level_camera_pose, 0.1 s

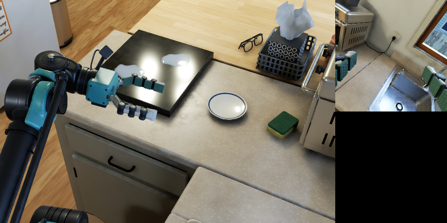R -16 661 708, 97 20 -17, -12 -24 -96, 116. Camera 1964, 0 70 71, 100 0 0
R496665427597520483488476404116

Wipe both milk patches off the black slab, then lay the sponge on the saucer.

hold
